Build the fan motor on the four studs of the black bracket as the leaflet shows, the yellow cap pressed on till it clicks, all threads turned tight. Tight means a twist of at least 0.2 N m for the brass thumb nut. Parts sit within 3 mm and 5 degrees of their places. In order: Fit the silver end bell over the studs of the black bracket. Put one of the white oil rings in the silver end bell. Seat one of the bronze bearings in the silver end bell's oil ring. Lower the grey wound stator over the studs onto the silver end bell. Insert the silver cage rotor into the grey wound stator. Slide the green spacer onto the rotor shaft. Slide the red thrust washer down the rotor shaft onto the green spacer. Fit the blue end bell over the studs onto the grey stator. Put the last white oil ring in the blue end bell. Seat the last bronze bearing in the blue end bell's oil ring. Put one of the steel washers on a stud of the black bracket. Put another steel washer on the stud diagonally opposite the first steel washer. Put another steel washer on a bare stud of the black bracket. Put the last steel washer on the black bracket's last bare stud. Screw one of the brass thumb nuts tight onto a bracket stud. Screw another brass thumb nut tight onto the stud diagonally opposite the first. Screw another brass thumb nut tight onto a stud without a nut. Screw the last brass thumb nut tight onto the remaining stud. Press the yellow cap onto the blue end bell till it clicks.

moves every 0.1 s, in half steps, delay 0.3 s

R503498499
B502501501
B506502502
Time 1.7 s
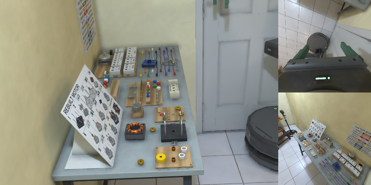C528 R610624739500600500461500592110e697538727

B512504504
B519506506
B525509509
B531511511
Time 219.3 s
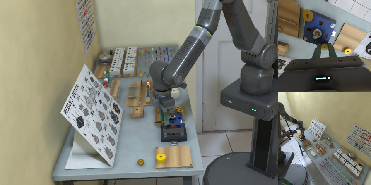C528 R509685523500600500541500409024e568559548

hold
R502498501499542502500
R502498501499586502500
R502498501500600500500
R502498501500600500500
R502498501500600500500
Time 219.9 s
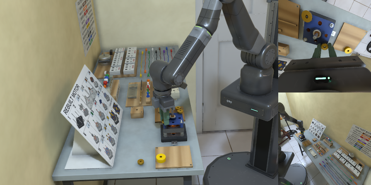C528 R509685523500600500529500404023e568558548

R503498499500600500500
R503498499500600500500
R502498501500600500500
R502498501498602499500
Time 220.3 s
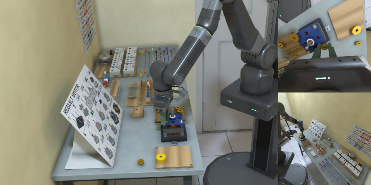C528 R509685523500600500454500411023e568558548

R502498501498602499500
R502498501500600500500
R502498501500600500500
R501498498500602500500
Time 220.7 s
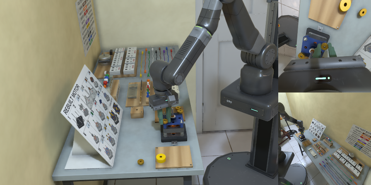C528 R509685523500600500405500469023e568558548

R501498498500602500500
R500498500500602500500
R502498501500602500500
R503498502500602500500
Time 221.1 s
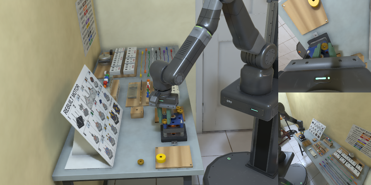C528 R509685523500600500410500544023e568558548

R502498501500602500500
R502498501500602500500
R502498501499602502500
R503498499499600502500
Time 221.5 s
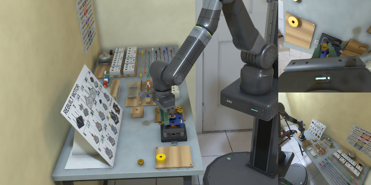C528 R509685523500600500467500594025e568559548

R503498499500594500510
R502498501498558499507
R502498501498520499500
R502498501500504500500
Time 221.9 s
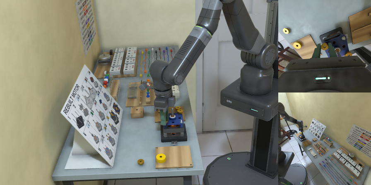C528 R509685523500600500542500591025e568558548

hold
R502486501
R502476501500500500481
R502480501
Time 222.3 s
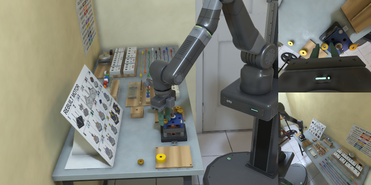C528 R509684523500600500564500577035e568558548

hold
hold
R502492501
R500506500
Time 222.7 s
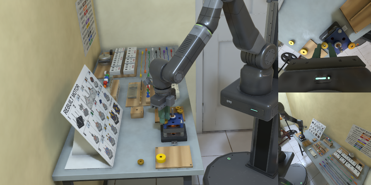C528 R509683523500600500564500577024e569557549

R500506500
hold
hold
R502500501
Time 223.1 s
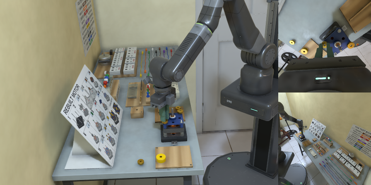C528 R509682523500600500564500577013e569557549

R502504501
R502510501500504500500
R502516501500516500500
R502518501500530500500
R502520501500536500500
R503520499500538500500
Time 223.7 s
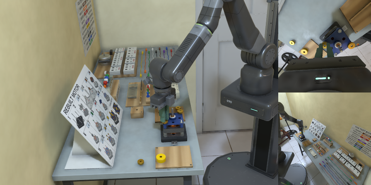C528 R509682523500600500565500576013e569557549

R503522499500538500500
R501522498500536500500
R501522498500522500500
R501522498500508500500
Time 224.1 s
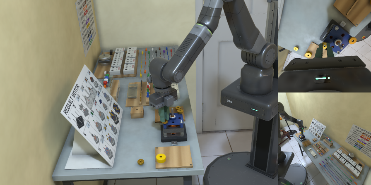C528 R509682524500600500581500558013e569558549

hold
hold
R501500498
R501498498500502500519
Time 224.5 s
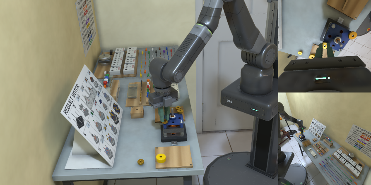C528 R509682524500600500589500545013e569558549

R503494499
R503490502
hold
hold
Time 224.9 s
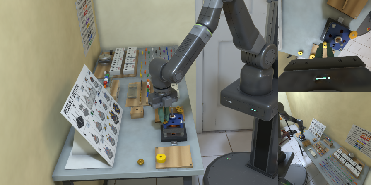C528 R509682523500600500590500544013e569558549

hold
hold
hold
hold
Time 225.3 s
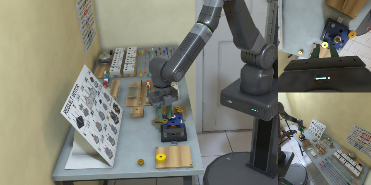C528 R509681523500600500590500544032e570557549

R498486496500492500500
R494474490500482500500
R487480479500462500500
R479494469500442500500
R475504464500434500500
R476508463500432500500
R476512463500432500500
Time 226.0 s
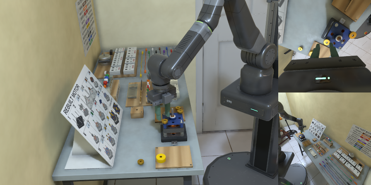C528 R507677521500600500582500558032e570557549

R475516464500432500500
R473522463498430499500
R474526462497430501500
R474526462499432502500
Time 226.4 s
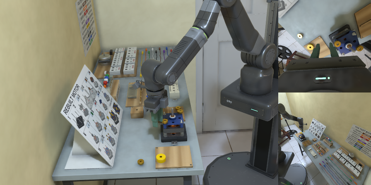C528 R501679512500600500542499591032e566562544

R476526463500432500500
R476528463500432500500
R475528464499432502500
R473526463499430502500
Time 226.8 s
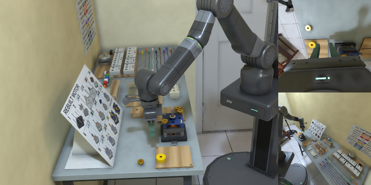C528 R495685504500600500490500599032e560570538

R473526463500432500500
R475526464500434500500
R478524466499440502500
R485518475499454502500
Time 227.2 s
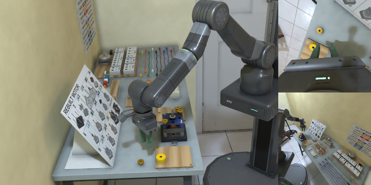C528 R489691495500600500441500580032e555579532

R490510485500470500500
R495504493500484500500
R499500497
R502500501500498500500
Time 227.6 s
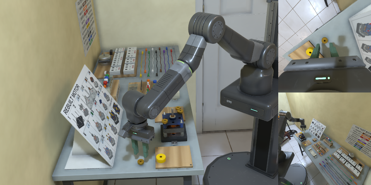C528 R483697488500600500412500547032e552588527

hold
hold
hold
R502512501
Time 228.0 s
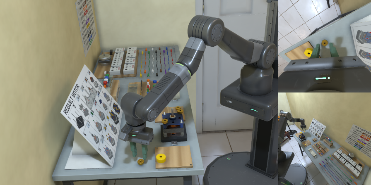C528 R483697487500600500408500540032e551590526

R503524502
R502526504499500502500
R501518503
R502514501
R500512500
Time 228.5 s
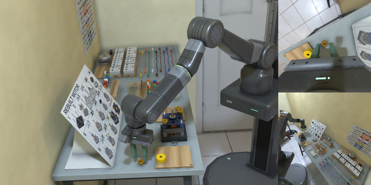C528 R483701487500600501408500540032e550592525

R502506501
R502502501
hold
R502498501500500500485
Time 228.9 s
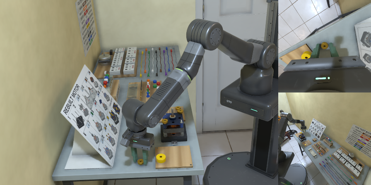C528 R483704487500600500408500540032e550593525

hold
hold
hold
hold
hold
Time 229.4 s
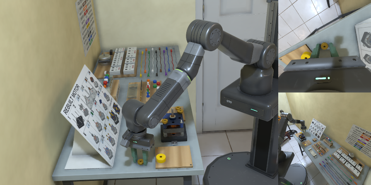C528 R483705487500600500408500540032e550594525

R502498501500500500493
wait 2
R503478502
R505456507500496500500
R513450521500476500500
R520456537500454500500
R525458549500440500500
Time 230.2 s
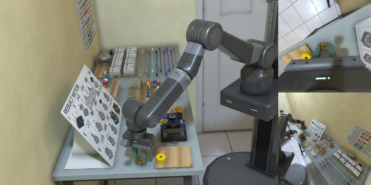C528 R483703487500600500408500540024e550593525

R527458553500434500500
R529458557500434500500
R529458557500432500500
R529458557501432498500
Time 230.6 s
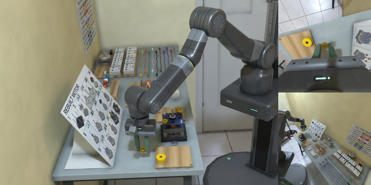C528 R486693494500600500401500510024e554582531

R529458554501432498500
R529460557500432500500
R529460557500432500500
R529462557502432501500
